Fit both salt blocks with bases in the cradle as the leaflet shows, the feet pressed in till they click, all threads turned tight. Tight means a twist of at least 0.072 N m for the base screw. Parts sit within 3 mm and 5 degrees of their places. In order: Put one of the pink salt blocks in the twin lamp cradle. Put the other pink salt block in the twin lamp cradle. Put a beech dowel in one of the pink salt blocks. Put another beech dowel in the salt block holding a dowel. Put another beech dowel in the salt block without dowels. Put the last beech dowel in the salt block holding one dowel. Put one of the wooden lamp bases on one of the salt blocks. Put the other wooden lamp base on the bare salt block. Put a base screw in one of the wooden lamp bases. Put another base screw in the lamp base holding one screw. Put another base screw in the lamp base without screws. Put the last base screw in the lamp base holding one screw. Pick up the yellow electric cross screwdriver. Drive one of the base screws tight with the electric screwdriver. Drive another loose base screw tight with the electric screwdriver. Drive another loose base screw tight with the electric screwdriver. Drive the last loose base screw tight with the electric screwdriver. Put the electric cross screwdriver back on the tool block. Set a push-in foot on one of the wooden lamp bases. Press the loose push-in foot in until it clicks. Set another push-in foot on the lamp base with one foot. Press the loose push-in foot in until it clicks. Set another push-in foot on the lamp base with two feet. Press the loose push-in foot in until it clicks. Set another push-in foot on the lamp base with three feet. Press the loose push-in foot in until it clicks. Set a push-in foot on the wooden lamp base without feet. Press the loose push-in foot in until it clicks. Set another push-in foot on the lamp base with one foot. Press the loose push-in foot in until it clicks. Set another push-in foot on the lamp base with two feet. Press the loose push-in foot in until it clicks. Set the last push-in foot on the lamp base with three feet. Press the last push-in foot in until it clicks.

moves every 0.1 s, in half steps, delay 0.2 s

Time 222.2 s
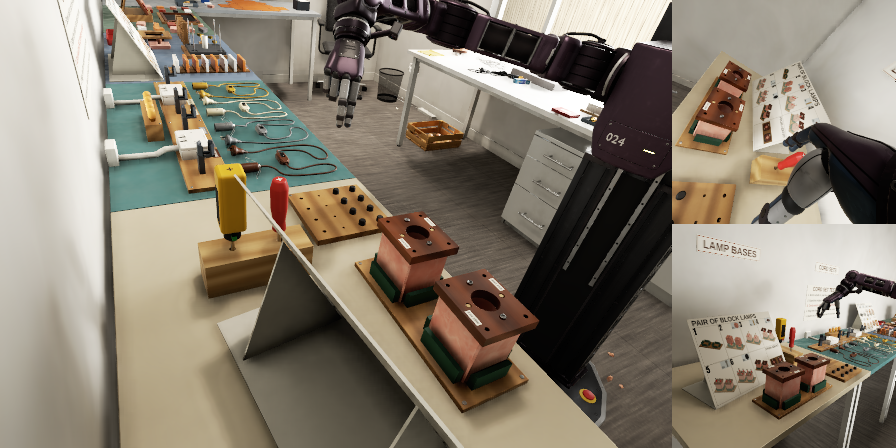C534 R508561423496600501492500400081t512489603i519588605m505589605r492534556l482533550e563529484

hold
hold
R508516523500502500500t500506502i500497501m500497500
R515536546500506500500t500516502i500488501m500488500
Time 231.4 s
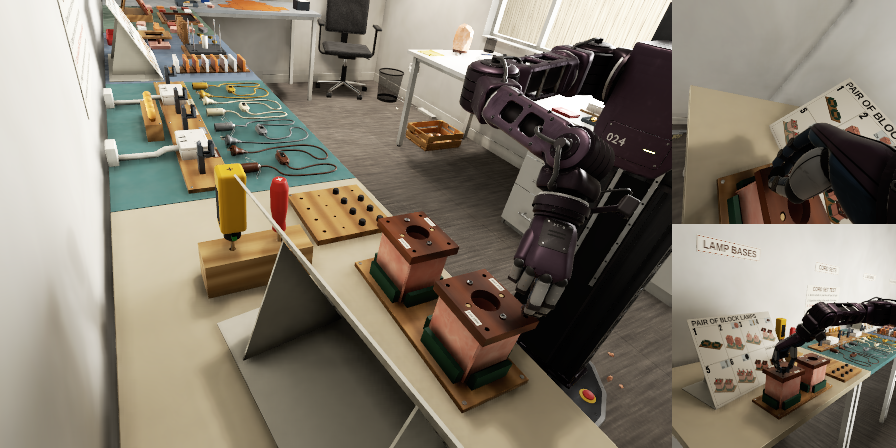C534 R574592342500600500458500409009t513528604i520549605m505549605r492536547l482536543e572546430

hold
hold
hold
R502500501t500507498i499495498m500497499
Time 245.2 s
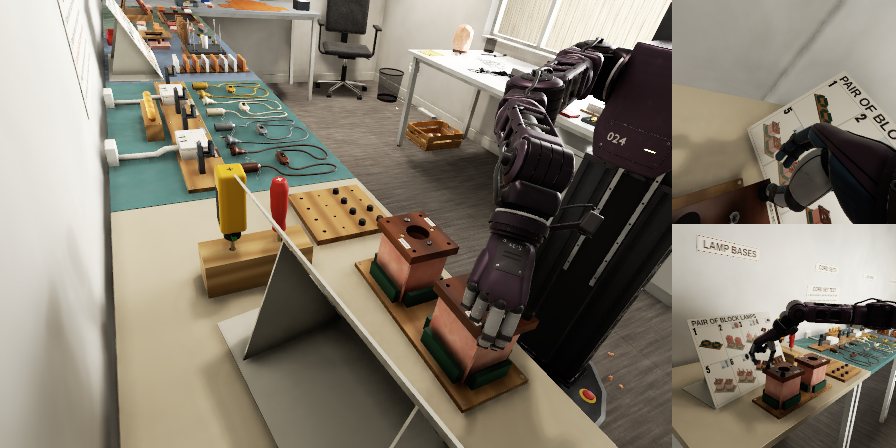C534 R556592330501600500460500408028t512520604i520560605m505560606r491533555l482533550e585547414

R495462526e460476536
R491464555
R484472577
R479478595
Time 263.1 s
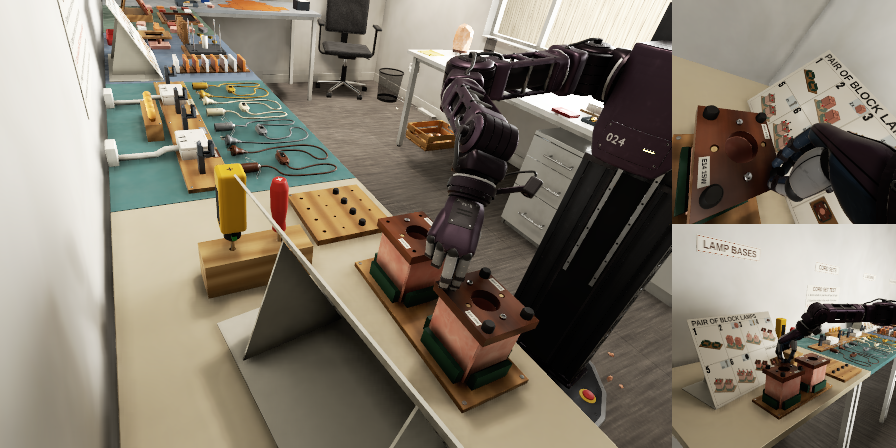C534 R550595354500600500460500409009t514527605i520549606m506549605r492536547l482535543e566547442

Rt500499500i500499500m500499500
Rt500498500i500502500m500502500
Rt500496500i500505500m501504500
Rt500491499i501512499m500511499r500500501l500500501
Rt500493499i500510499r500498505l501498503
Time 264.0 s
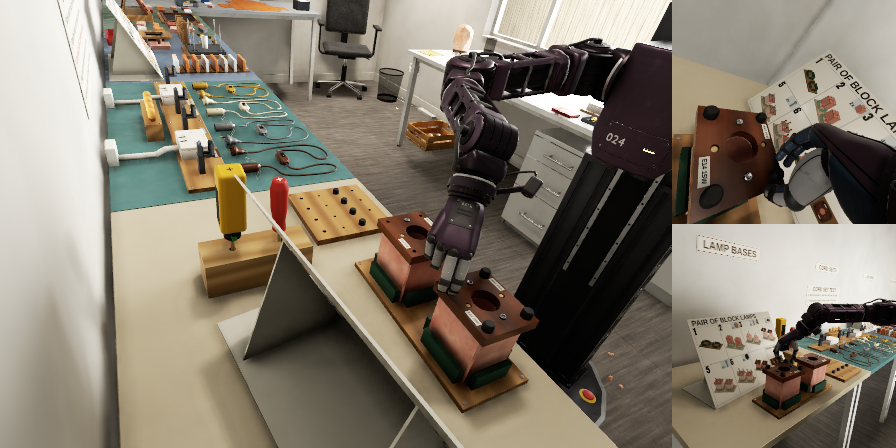C534 R550595354500600500460500408030t513518605i520560605m505560605r492534551l482534546e566548442

R497472488r500501503
R492480477r500500501l500500501
R490498474r500500501
R494514479
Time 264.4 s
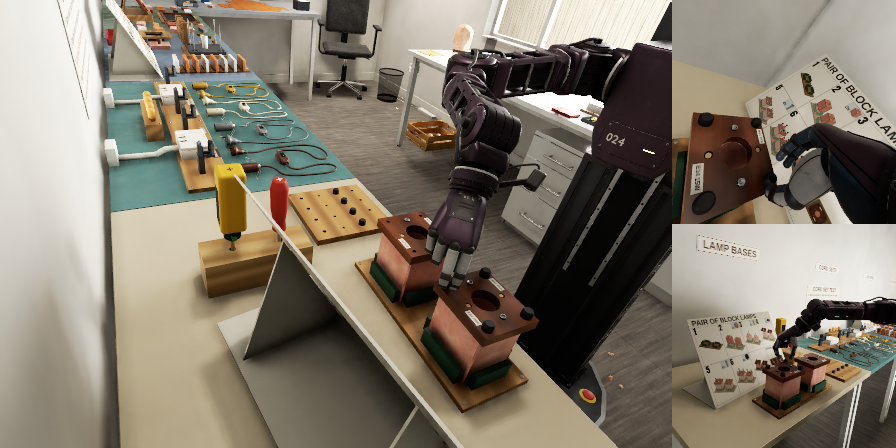C534 R549591353500600500460500408028t512519605i519560606m505560605r492534554l483532548e566546442

R497524488l500501501
R501526496
R500530500
R499528498t501502500
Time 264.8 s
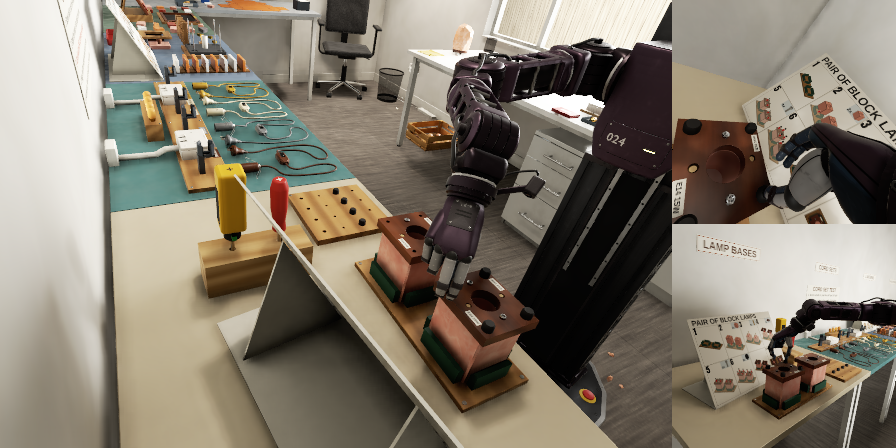C534 R547592349500600500460500408030t512517604i519560606m505560605r492534555l482532549e569547437

hold
Rt502502501
hold
R499524498t502503501
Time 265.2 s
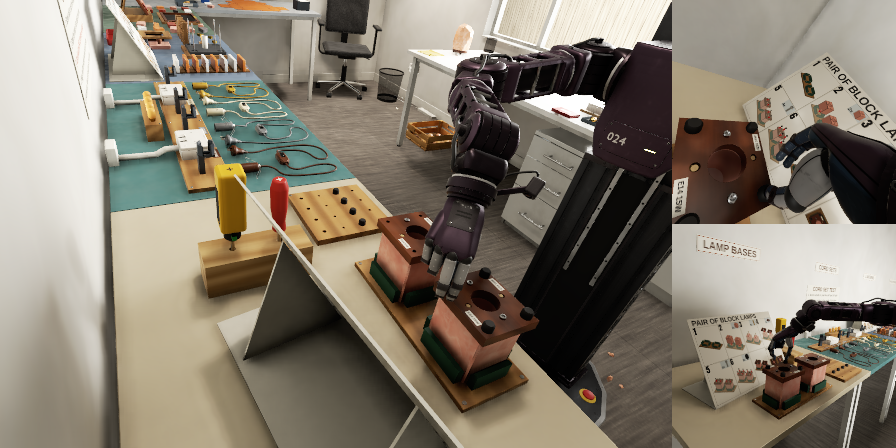C534 R548592349501600500460500408030t512518604i519560606m505560605r492534555l482533550e569547436

R499508498
R498488501
R496478507t503502500
R492472523t501501500
R487474549t500499500
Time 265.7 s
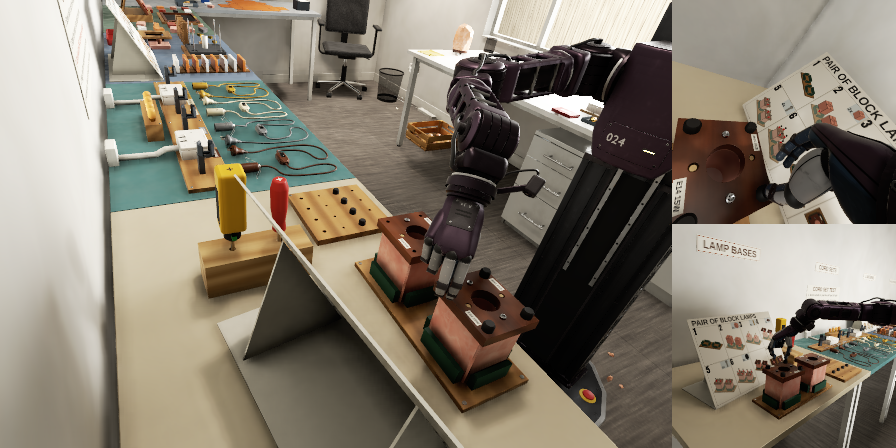C534 R547591349501600501460501408027t513520605i519560606m505560605r492534555l482533550e569547436

R480478570t499499500e471482575
R471484589e471486589
R468486600t499499500
R467490605
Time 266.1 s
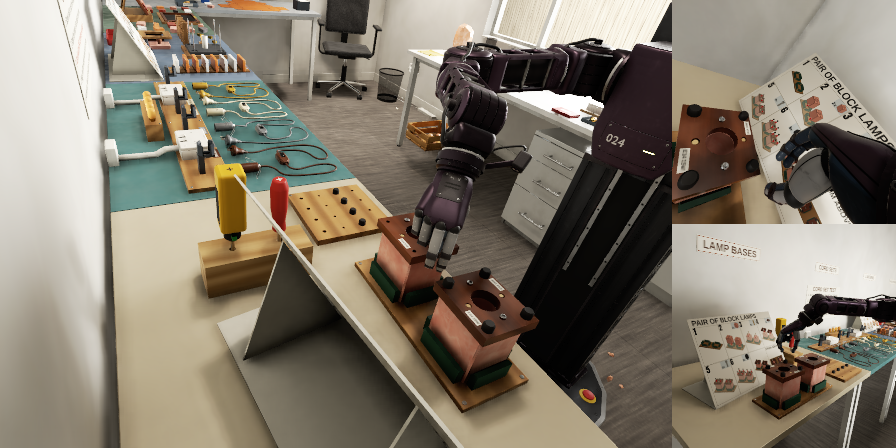C534 R544587360500600500460500409028t513520605i519560606m505560605r492534555l482533550e565544446

R468496607
R465498605
R465500605
R465502605
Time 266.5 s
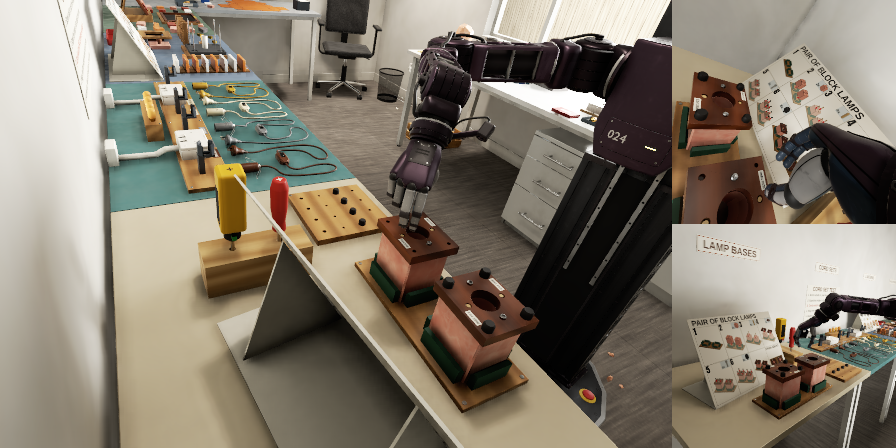C534 R537585381500600499460499409028t513519605i519560606m505560605r492534555l482533550e561544466

R465506605
R465508605e513496584
R467510605
R467514605
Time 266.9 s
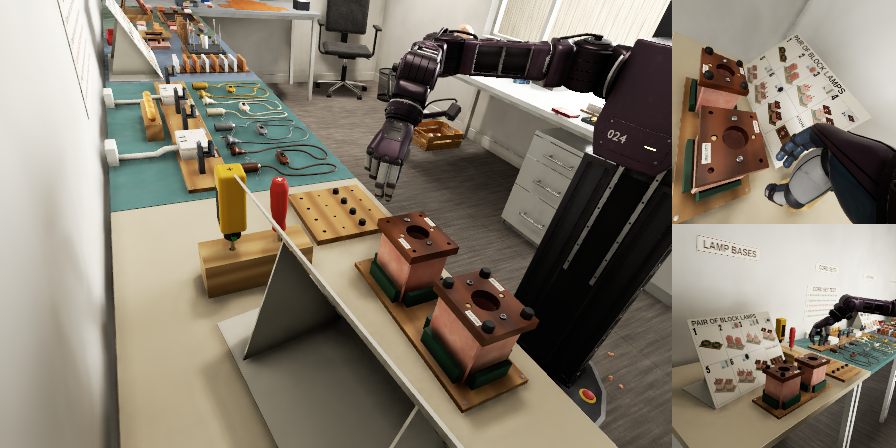C534 R529586403500600500460500409028t513519605i519560606m505560605r492534555l482533550e562545484

R467516603
R467524603
R467528603
R466534601
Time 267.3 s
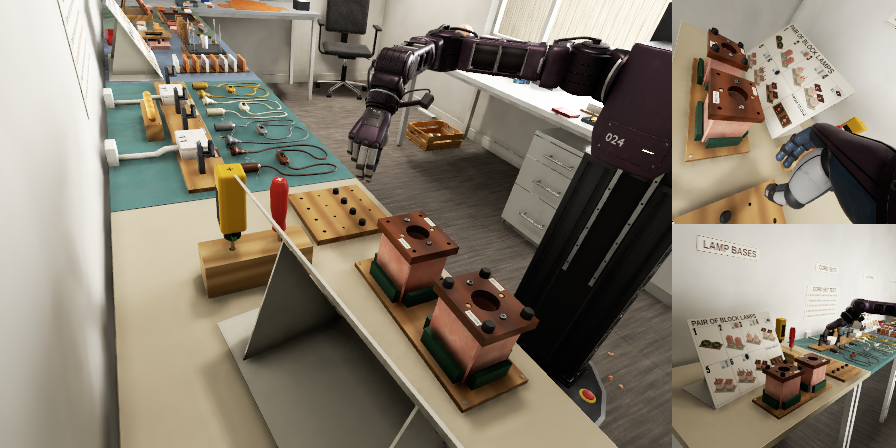C534 R523589421500600500460500408028t513519605i519560606m505560605r492534555l482533550e566545500

R467540597
R470550594
R473560589
R476572575
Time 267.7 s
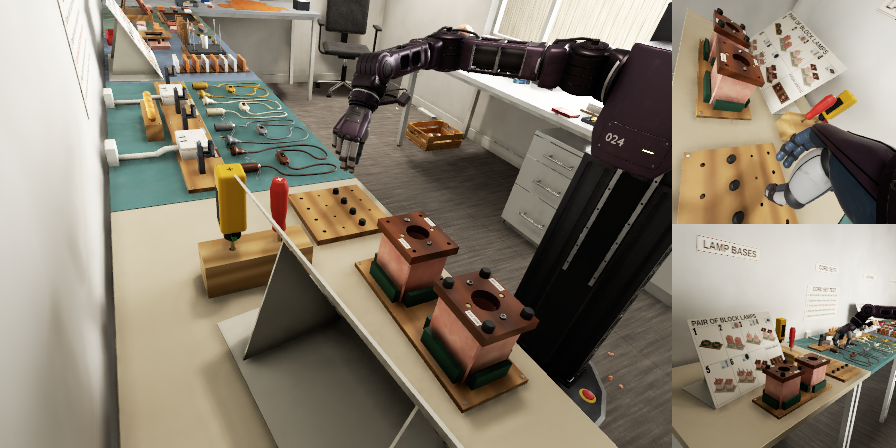C534 R516597444500600500460500408028t513519605i519560606m505560605r492534555l482533550e571547510

R480582562e504522501
R487584541e497522490
R494578523
R498560507
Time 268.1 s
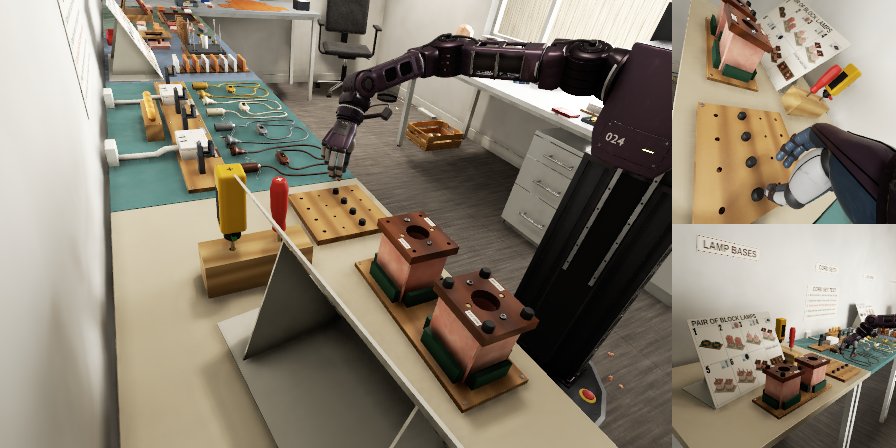C534 R511612458501600500460500408028t513519605i519560606m505560605r492534555l482533550e574551513

R502542499
R502520499
hold
hold
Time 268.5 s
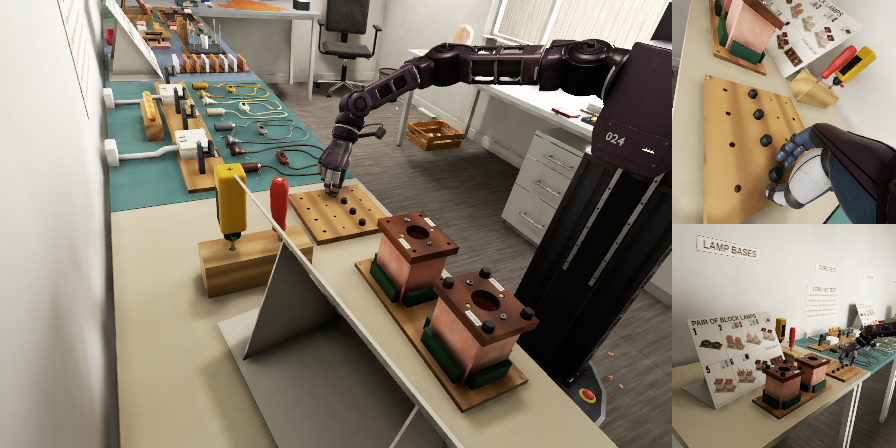C534 R510623460500600500460500409028t513519605i519560606m505560605r492534555l482533550e573555510

Rt500506500i500494500m500495500
hold
Rt500507500i500494500m500495500
Rt500507500i500494500m500495500
Rt500507499i500494500m500495500
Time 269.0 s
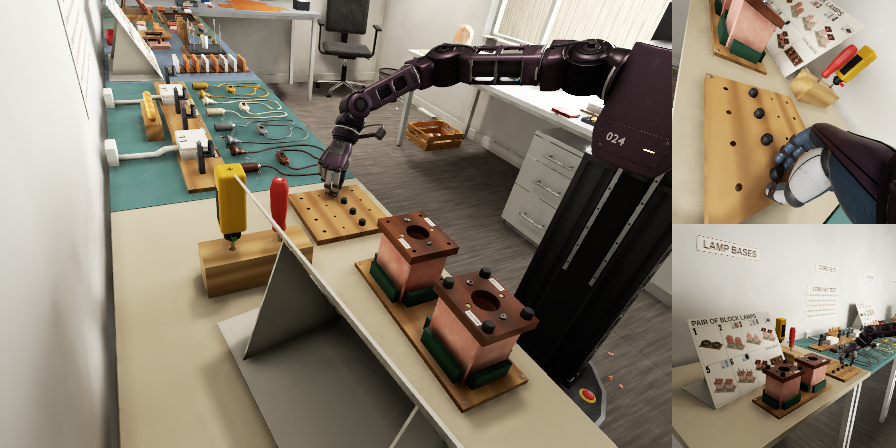C534 R510623461500600500460500409022t513521605i520556606m505556605r492534555l482533550e573556510

Rt500508499i500493500m500494500
Rt500508499i500498499m500494500
R503502497t500502499m500494499
Rt500506498i500495498m500498498
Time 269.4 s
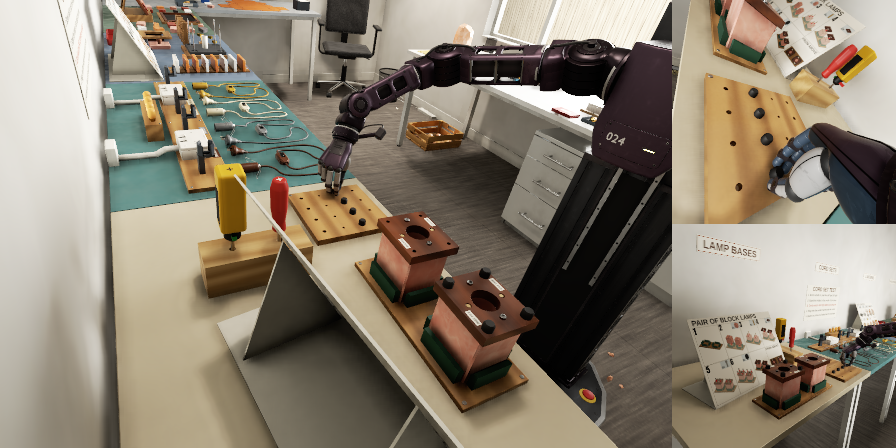C534 R510623460500600500460500409011t513526605i520550606m505550606r492534555l482533550e573556510

Rt501511496i499492498m500497497r500500498l500500498
R504500499t501512497m500497498
R501488498r500500497l501500498
R501470498l501501498
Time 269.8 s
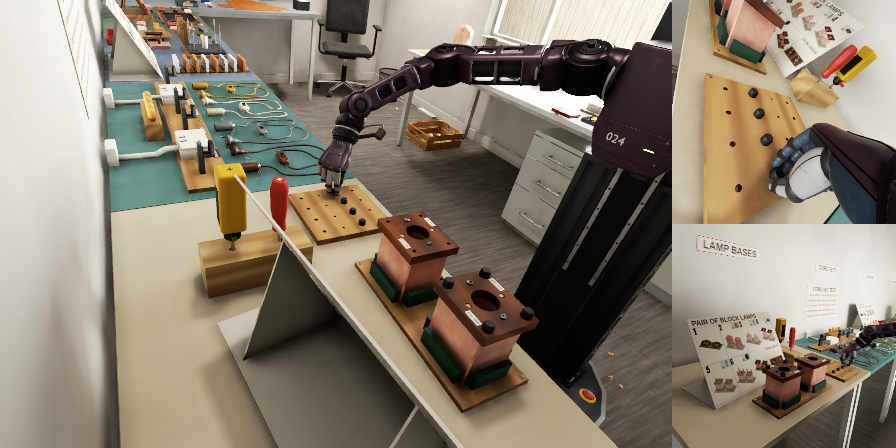C534 R510623460500600500460500409010t513526605i520548605m505549605r492534555l482533549e573556510

R503448495m500496498r500500498
R508432492
R515416479r500500498l500500498
R525408462
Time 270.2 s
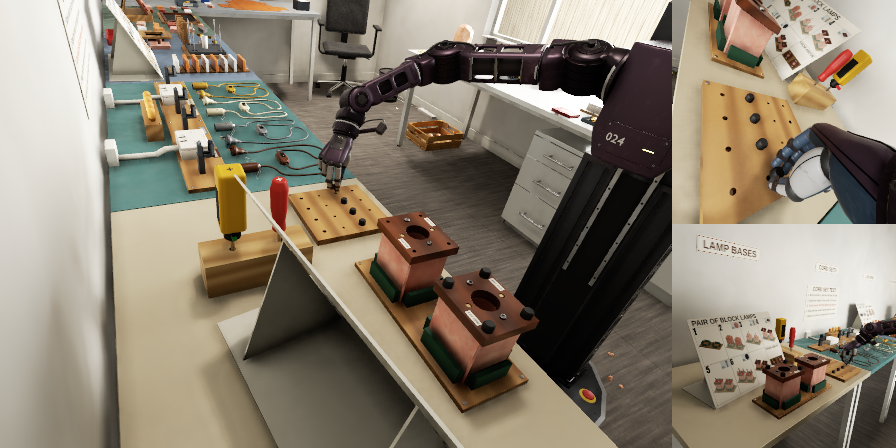C534 R510618460500600500460500409009t512527605i520549606m505549605r492534552l483533547e573553512

R534412443
R542424428t502511497r500501498l500500498
R547438418
R554448412
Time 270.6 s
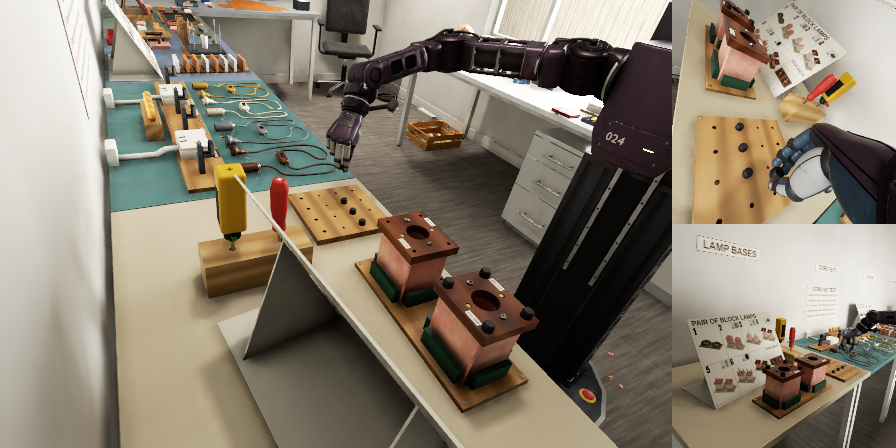C534 R514601453500600500460500409009t512527605i520548606m505549605r492533550l482533545e574548515

R555460408e482488472
R556470405t502511497r499501499l500501500e480490466
R556476403e475492455
R558482403
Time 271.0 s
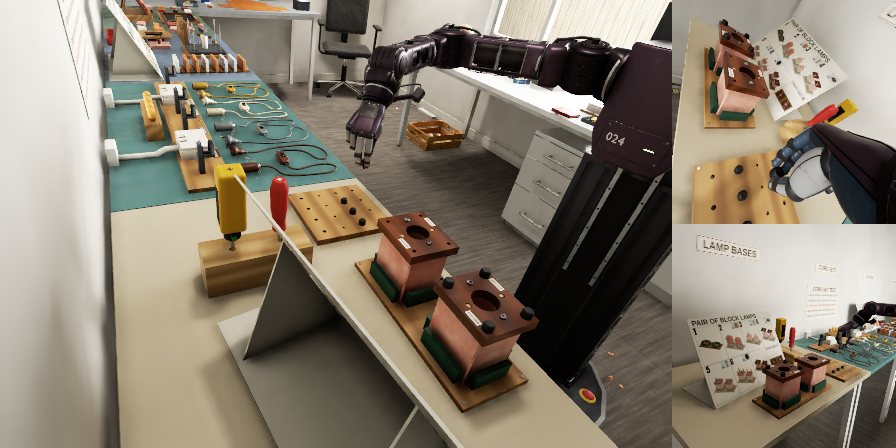C534 R524591436500600500460500409009t513527605i520548606m505549605r492534548l482533543e572545511

R560486402
R560490402
R560496402
R558500403498500501500
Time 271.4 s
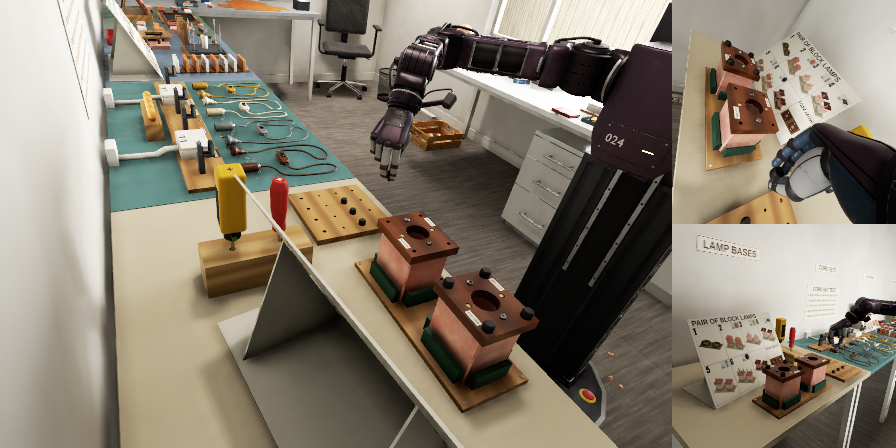C534 R535587417500600500460500409009t513527605i520549606m505549605r491535548l482534543e567544501

R559504400
R558506403e486502415
R554510412e491502417
R547514424t503511497r500501499e496506428
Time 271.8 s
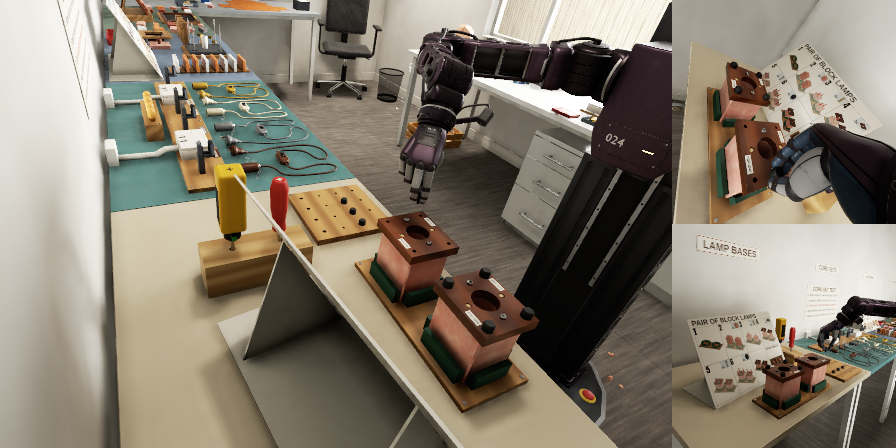C534 R546587397500600500460500409009t513527605i520549606m505549605r491535548l482534543e562545485

R535518447
R522518467
R511512487
hold
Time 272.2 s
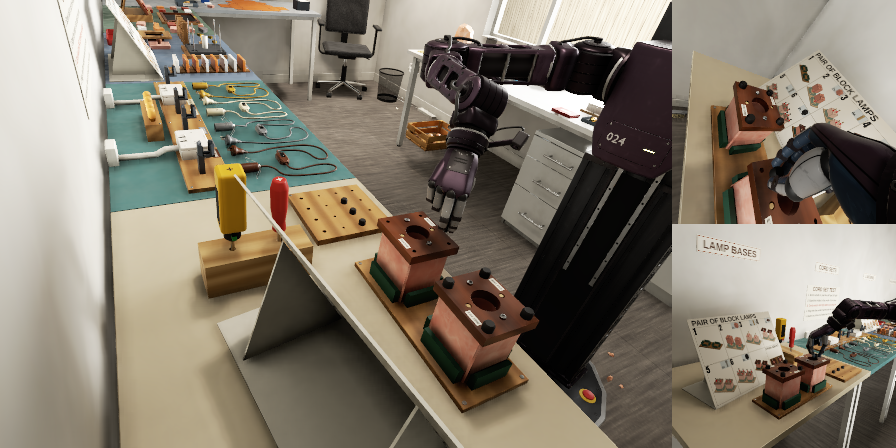C534 R555590382500600500460500409009t514527605i521549606m505549605r491536547l482534543e561546471

hold
hold
R504506499
R502514499
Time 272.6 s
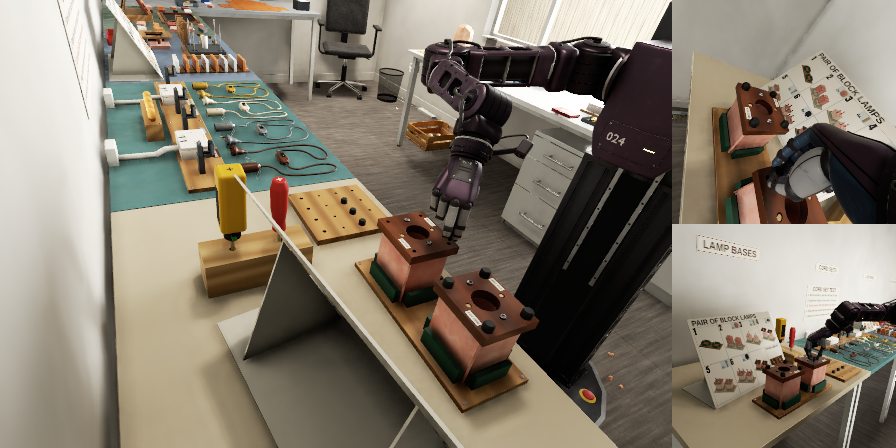C534 R556591380500600499460499409009t514527605i521549606m505549605r491536547l482534543e561547469

R502516499
R502514499
hold
hold
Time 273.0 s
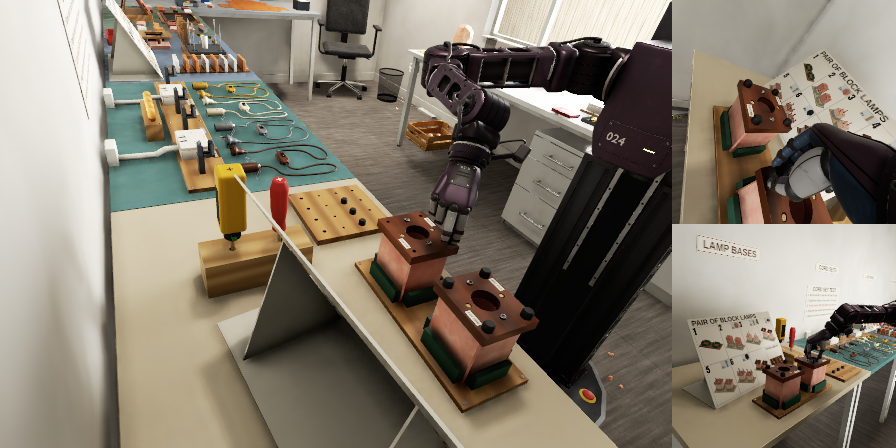C534 R556594380500600499460500409009t514527605i521549606m505549605r491536547l482534543e561549469

hold
Rt501509497i499495498m500498499
Rt500503500i500498500m500499500
Rt500499500i500501500m500501500
Rt500497500i500503500m500503500
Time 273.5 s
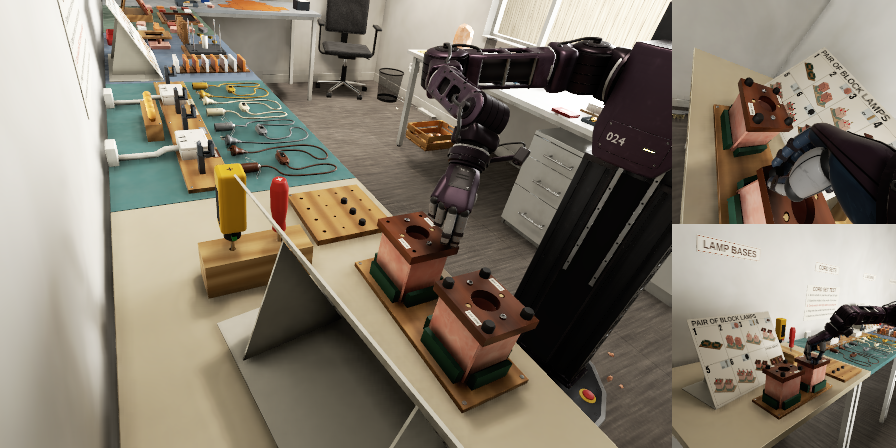C534 R556595380500600499460499409009t514527605i521549606m506549605r491536547l482534543e561549469

Rt500495500i500505500m500505500
Rt500490499i499511499m500510500r500498502l500500501
Rt499494499i499509499m500508500r500498505l500499504
Rt499497499i499505499r500498505
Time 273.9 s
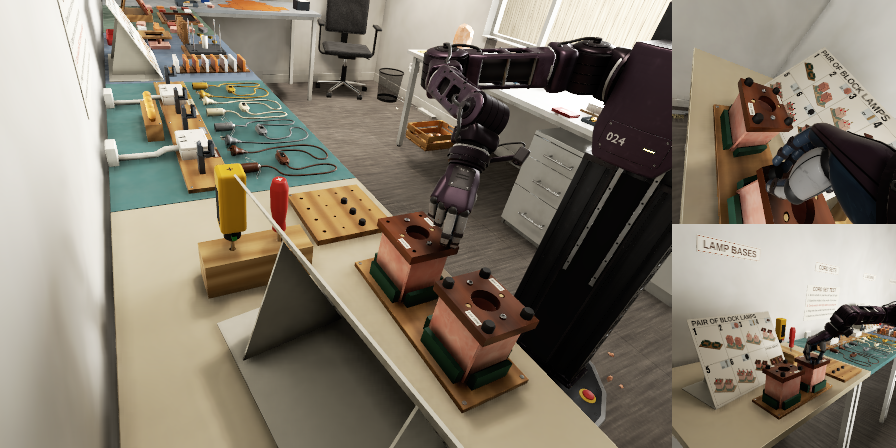C534 R556595380500600499460499409018t514523605i521553606m506553605r491536547l482534543e561549469

Rt499501500i500501500r500500502
Rr500500502l500500501
Rl500500501
R502486499l500500501
R500474494r500500502l500500501
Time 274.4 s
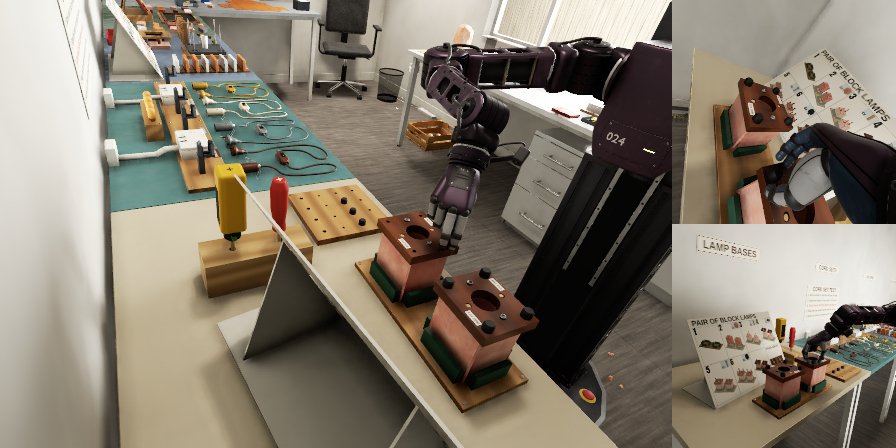C534 R556595380500600499460499409029t513519605i520560605m506560605r492534553l482533547e561549469

R495474483l500500501
R492488473r500500502l501500501
R493506475
R497520482l501500501
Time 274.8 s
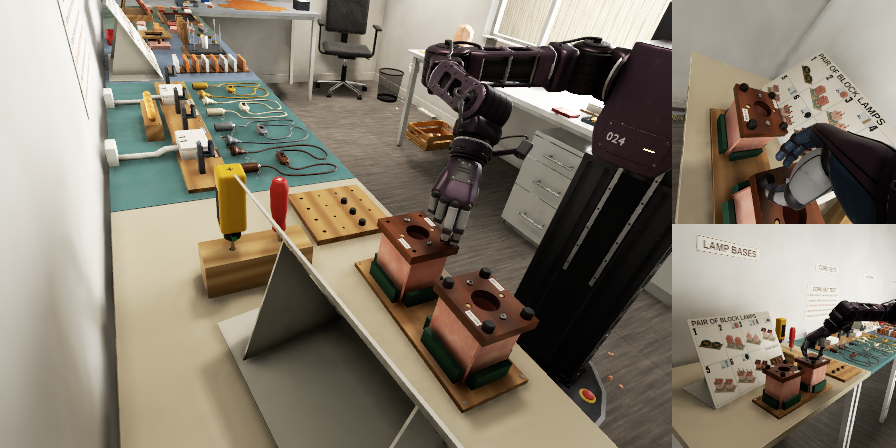C534 R555591378500600499460500408028t513519605i520560605m506560605r492534555l481533549e561548468

R500526494
R502528499
R500528500l500499501
R499528498t501501500
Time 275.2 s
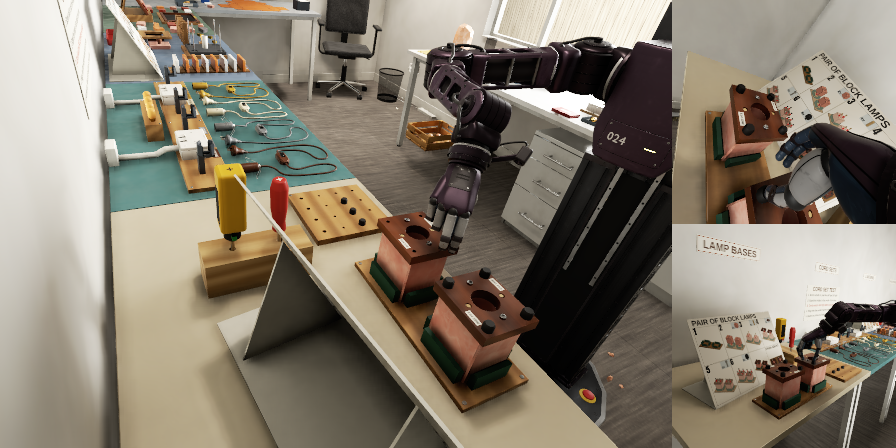C534 R554592375500600499460499408029t512518604i520560605m506560605r492534556l482533550e561549464

hold
hold
Rt502501501
R498516499
R498498499t502502501
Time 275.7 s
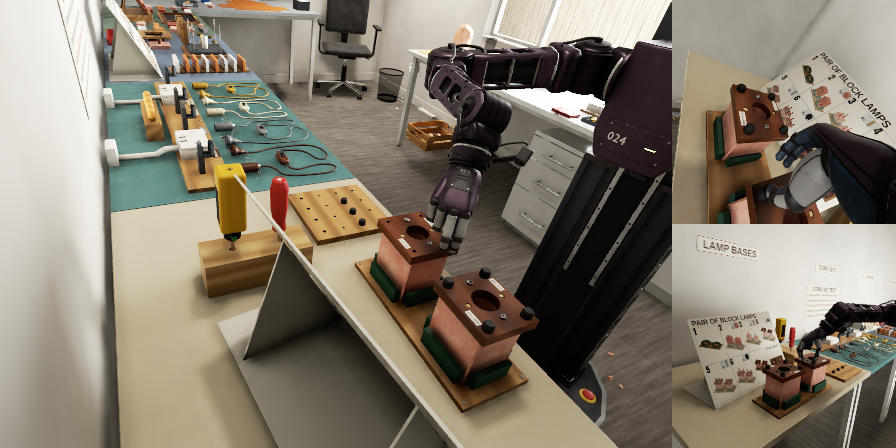C534 R554592375500600500460500408029t512518604i520560605m506560605r492534556l482532550e561549464

R497484503
R494478514t502502501
R485476535t500499500e496482537
R473480560t499499500
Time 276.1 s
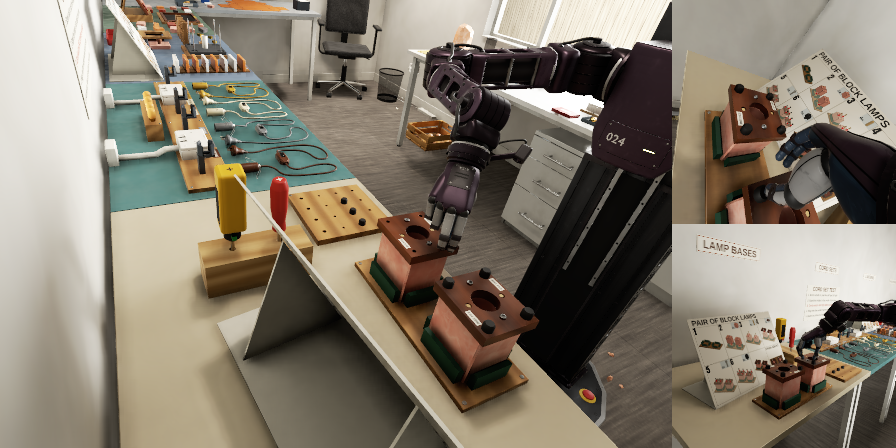C534 R553591375500600500460500408028t513520605i520560605m506560605r492534556l482532550e561548464

R462484579
R453488592
R451492599
R451498599
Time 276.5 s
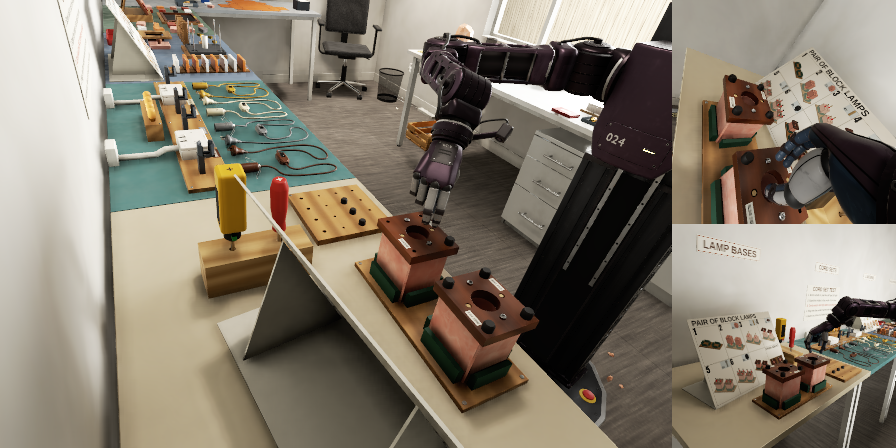C534 R547587388500600499460499409028t513519605i520560605m506560605r492534556l482532550e561546475

R450502602
R450508602e522494579
R448512602
R449518600
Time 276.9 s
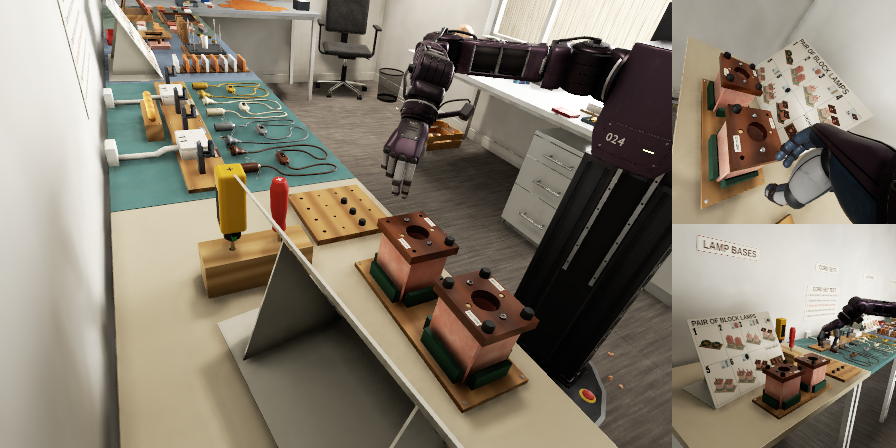C534 R537587408500600499460499408028t513519605i520560605m506560605r492534556l482532550e564546492

R451526597
R452536595
R453546590
R456558585
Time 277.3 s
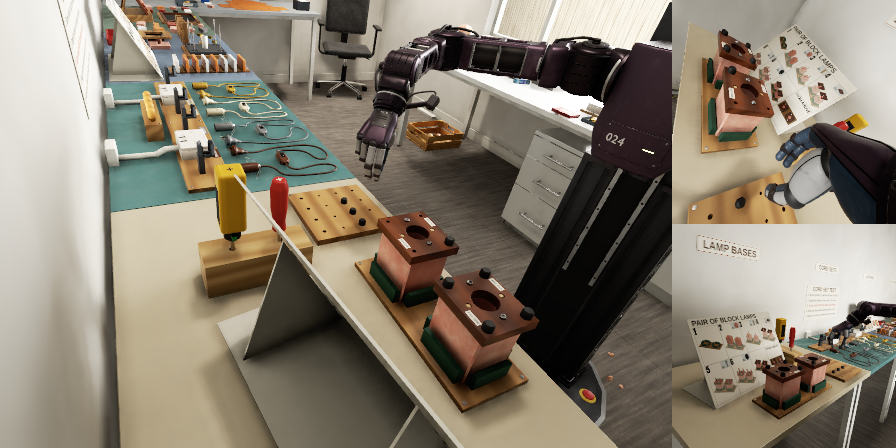C534 R527592428500600499460499408028t513519605i520560605m506560605r492534556l482532550e569546506

R463572575
R469584561
R479590543
R488588524e499524490
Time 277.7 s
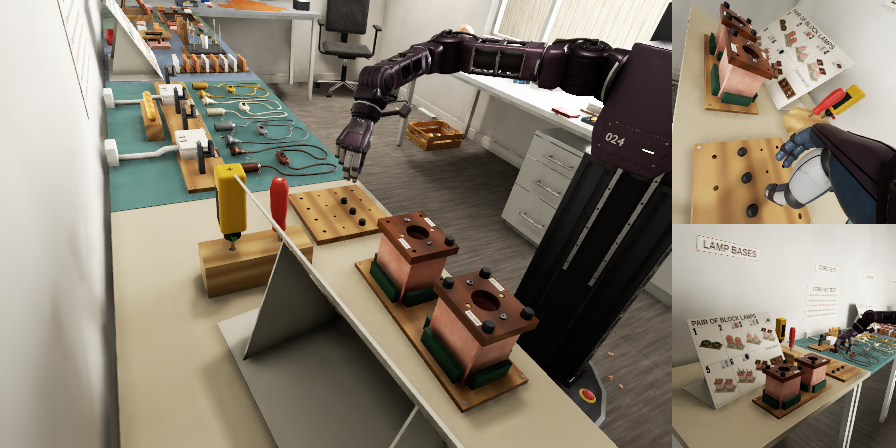C534 R518604445500600499460499408028t513519605i520560605m506560605r492534556l482532550e573549512

R497572511
R501552502
R502532499
R502516499
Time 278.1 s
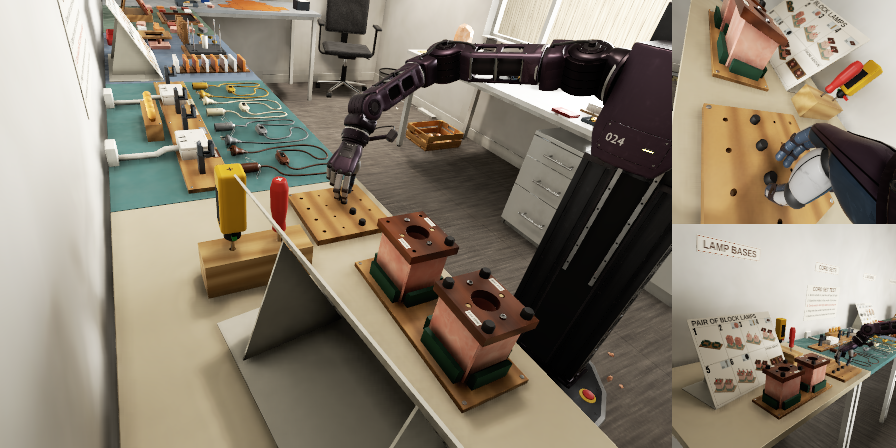C534 R516621450500600499460499408028t513519605i520560605m506560605r492534556l482532550e572554510

hold
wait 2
Rt500506500i500495500m500495500
hold
Ri500495500m500495500
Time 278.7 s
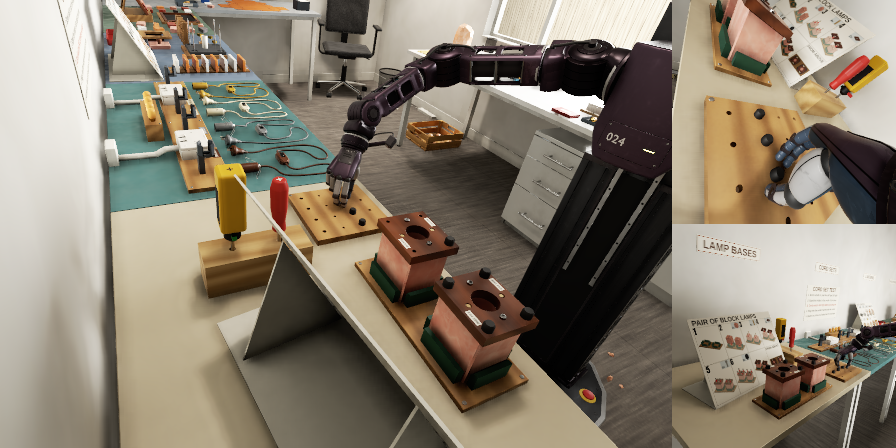C534 R515623450500600499460499409028t513519605i520560605m506560605r492534556l482532550e572555509

Rt500507499i500495500m500495500
Rt500508499i500495500m500495500
Ri500495500m500495500
Rt500507499i500495500m500495500
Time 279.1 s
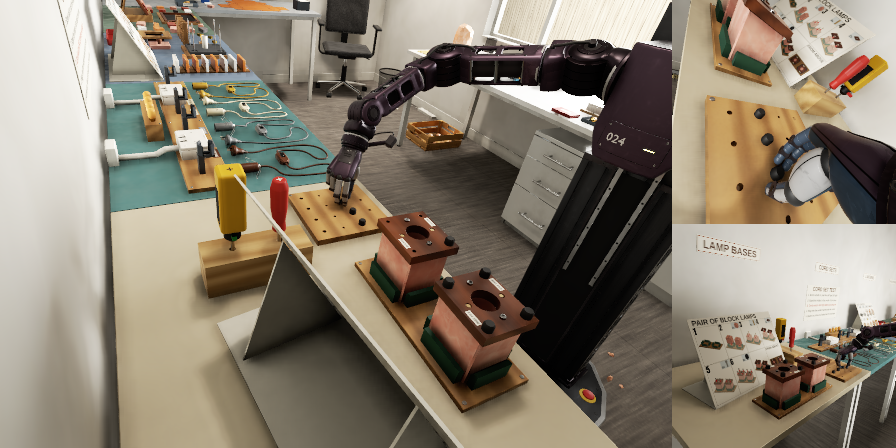C534 R516623450500600500460500409020t513521605i520554605m506554605r492534556l482532550e572555509

Rt500507500i500495500m500499500
Ri500499500
Rt500506498i499498499m500497499l500500499
Rt501510496i498496498m499494497r500500498l500500498
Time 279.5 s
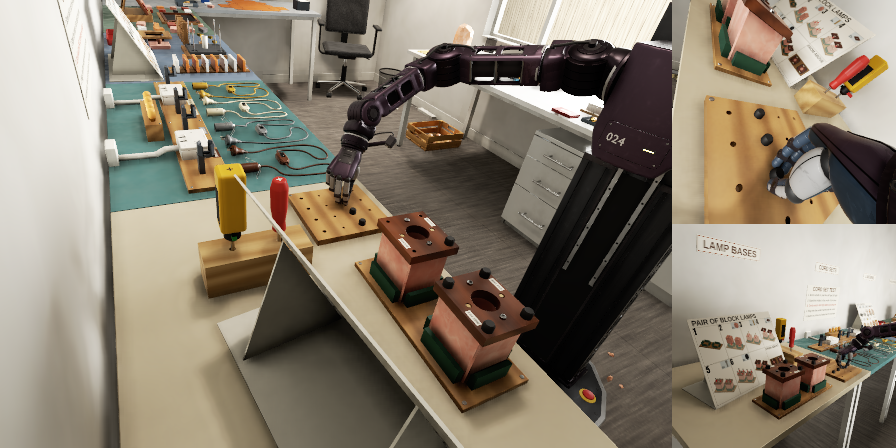C534 R515623450500600499460499409011t513525605i521549606m506549606r492534556l482532550e572555509

Rt501510496i499495498l501500498
R501496498t501511497i499494498m500494498r500500497l501501498
R501480498l501501498
R503458495r500500498
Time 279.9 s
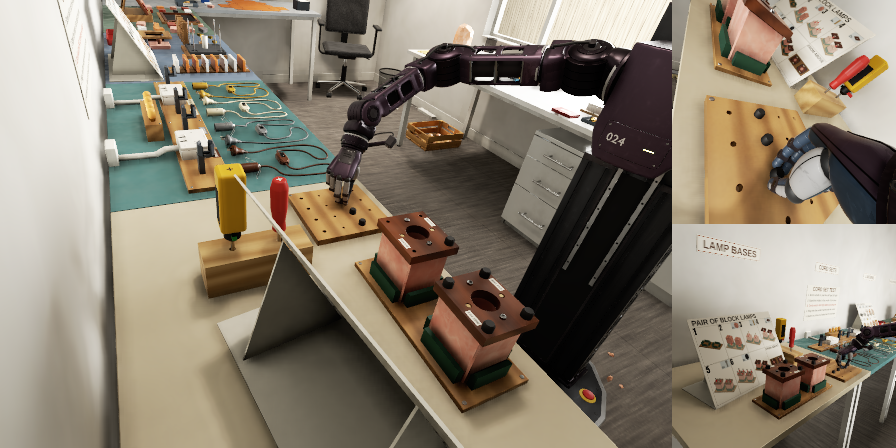C534 R515623450500600499460499409010t513526605i520548605m505549605r492534554l482532549e572555509

R505438495r500500498l500500498
R508422483
R512408470r500500498l500500498
R519406449
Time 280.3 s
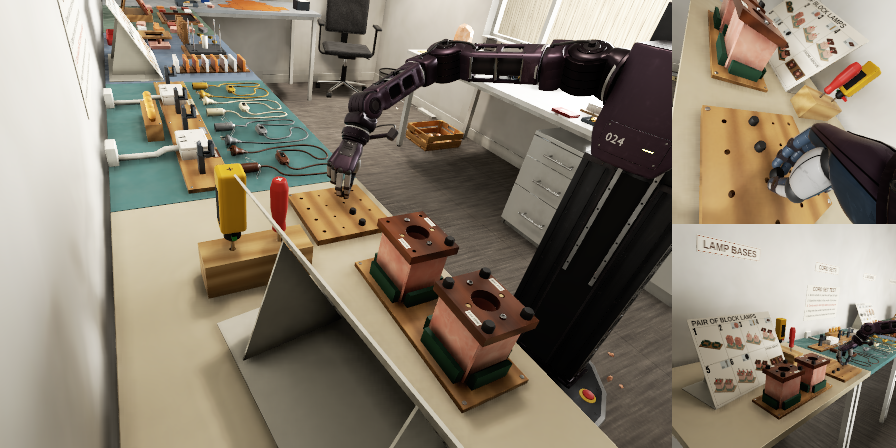C534 R516617449500600499460499408009t513527605i520548605m506549606r492534552l483533546e573553511

R525416433r500500498l500501498
R528428417e481478470
R532442406
R534454399r500501499l500501499
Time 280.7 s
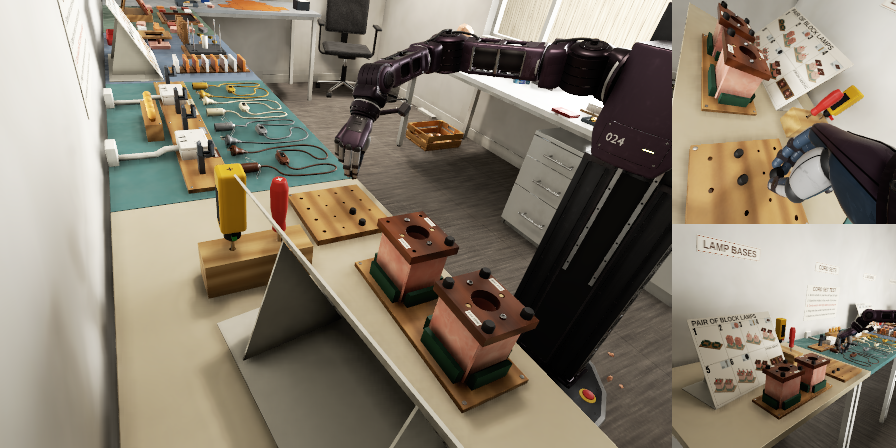C534 R518599441500600499459499409009t513527605i520548605m506549606r492534550l482534544e572548510

R537466396
R538474393
R538482392
R538488392r500501499e477490417
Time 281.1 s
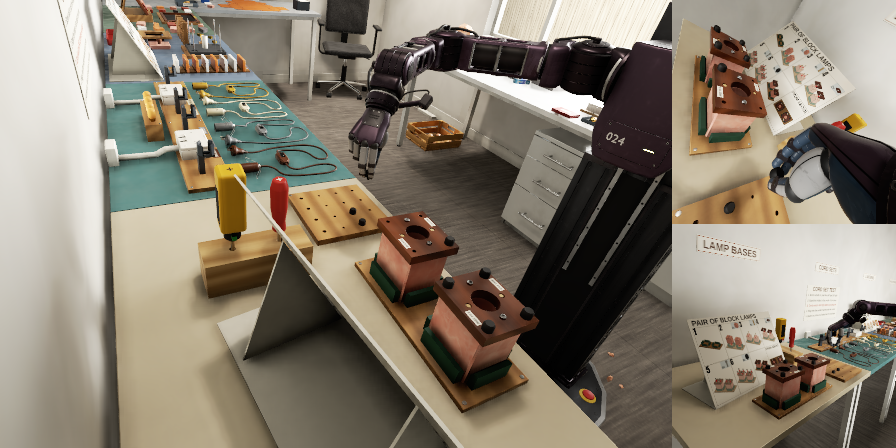C534 R525589421500600500460500409009t513527605i520548605m506549606r492534548l482535543e566545500

R538492392e483494418
R538498393e486498413
R538504392
R536508398
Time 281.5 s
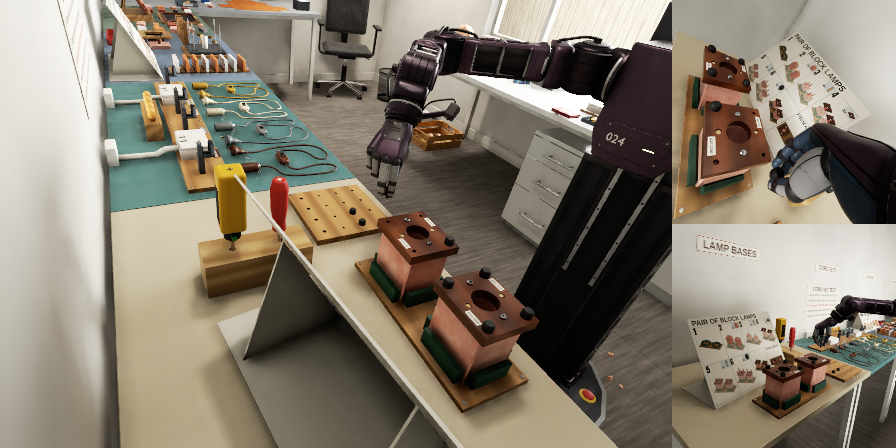C534 R531587399500600500460500409009t513527605i520548605m506549606r492535547l482535543e562544484

R534510407
R529516427
R518518453
R510516478
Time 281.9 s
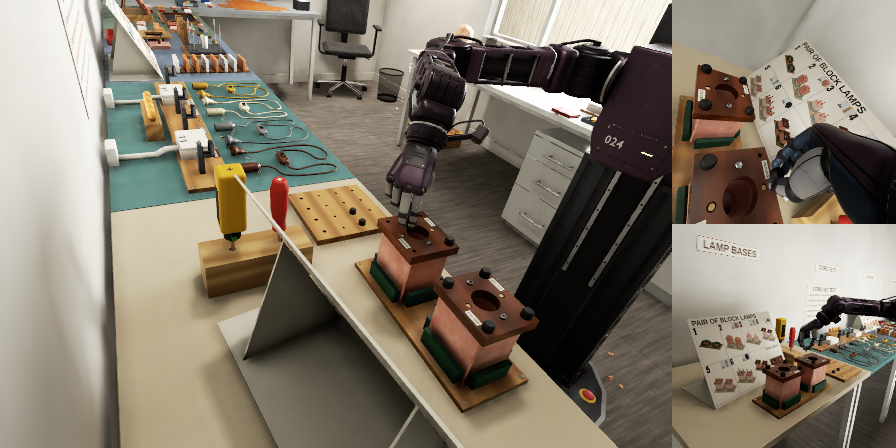C534 R538588379500600500460500409009t513527605i520548605m506549606r492535547l482535543e561545466

R504510493
hold
hold
hold
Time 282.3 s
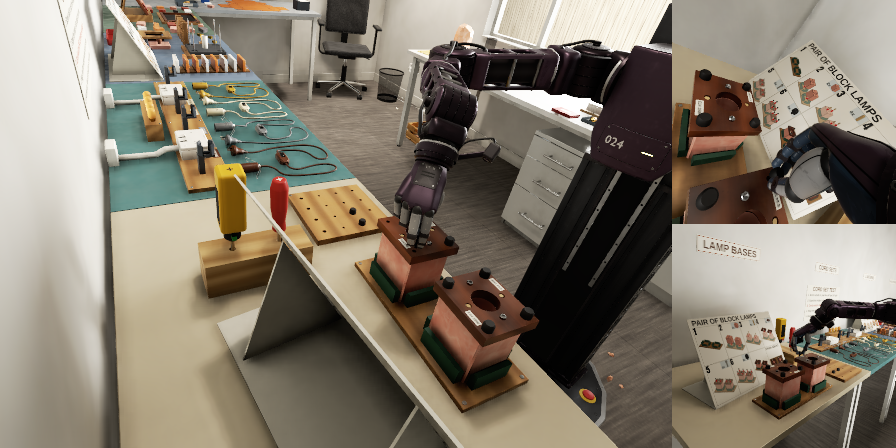C534 R540591373500600500460500409009t513527605i520548605m506549606r492535547l482535543e561547460

R502506501
R502512501
R502514499
R502512499
hold
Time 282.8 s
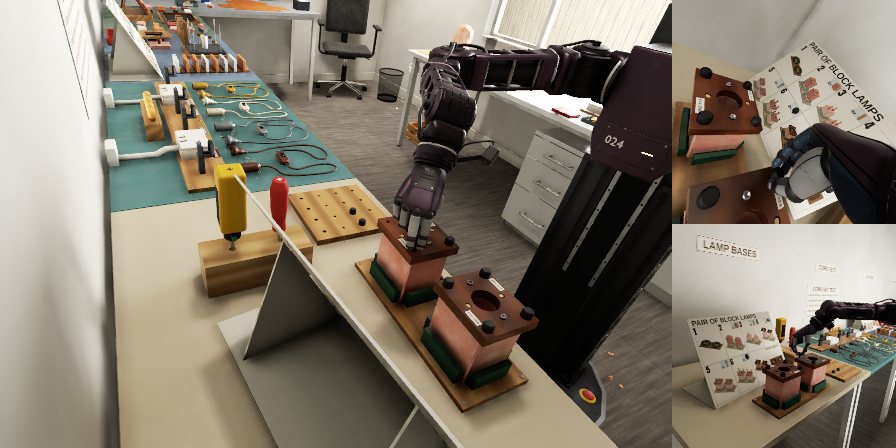C534 R540593373500600499460500409009t513527605i520548605m506549606r492535547l482535543e561548460

hold
hold
Rt500508498i499497499m499495498r500501500
Rt500503499i500499499m500498499r500501500
Rt500499500i500501500m500501500r500499500
